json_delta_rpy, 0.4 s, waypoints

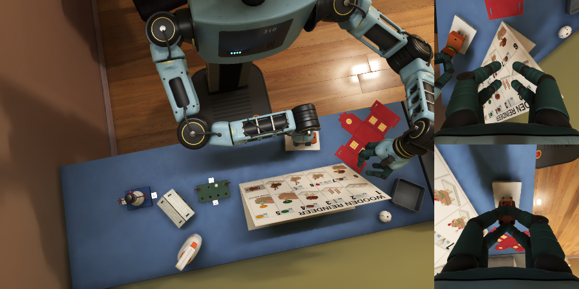R 371 142 857, 4 21 -98, -98 18 0, 0, tips 19 -5 131, 19 6 131, -19 6 131, -19 -6 131. L 516 284 970, 16 -22 -96, 86 51 3, 17, tips 18 17 131, 19 -16 131, -19 -17 131, -19 16 131. Base. Camera 529 -186 1869, -18 4 -98, 19 98 0

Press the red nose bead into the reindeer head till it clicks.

{"right": {"position": {"x": -1.7, "y": 2.5, "z": -5.5}, "rotation": {"roll": -6.6, "pitch": 1.3, "yaw": -0.1}, "thumb": {"thumb_x": 0.0, "thumb_y": 6.3, "thumb_z": -2.4}, "index": {"index_x": 0.0, "index_y": -9.3, "index_z": -4.1}, "middle": {"middle_x": 0.0, "middle_y": -8.9, "middle_z": -4.0}, "ring": {"ring_x": 0.0, "ring_y": 8.9, "ring_z": -4.0}}, "left": {"position": {"x": 0.1, "y": 0.2, "z": -0.3}, "index": {"index_x": 0.0, "index_y": 0.0, "index_z": 0.3}, "middle": {"middle_x": 0.0, "middle_y": -0.1, "middle_z": 0.0}, "ring": {"ring_x": 0.0, "ring_y": 1.0, "ring_z": 0.1}}}
